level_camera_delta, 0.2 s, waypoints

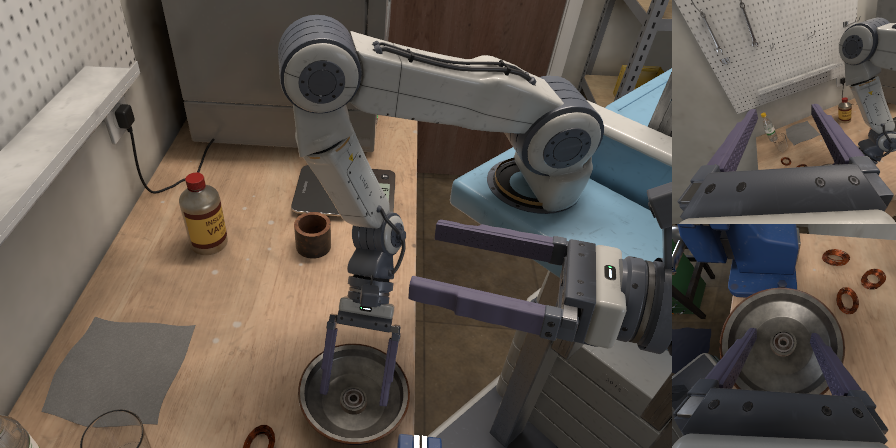R 23 743 442, -16 70 -70, -98 -1 21, 80. L 83 329 319, -93 7 36, 37 17 91, 80. Camera 775, 0 67 74, 100 1 0

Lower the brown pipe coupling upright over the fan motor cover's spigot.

R491476511500503500500 L500500500
